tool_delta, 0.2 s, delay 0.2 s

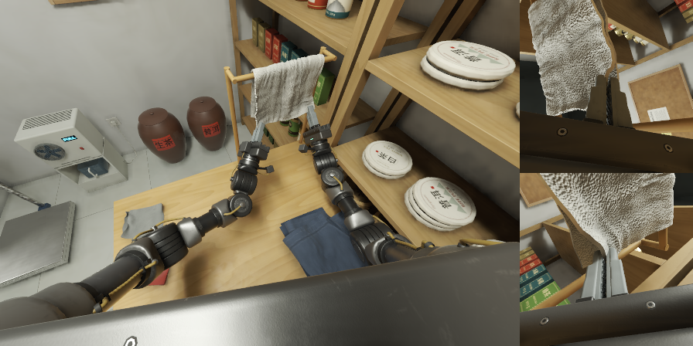R 184 436 601, -28 -60 74, 28 -79 -54, 3. L 1 452 526, 27 -41 87, -66 58 47, 3. Base. Head -9 54. Camera 1523, 0 81 58, 100 0 0

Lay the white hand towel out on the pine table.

R502517498510505497497 L487484497501507466497 B500500500 E499500
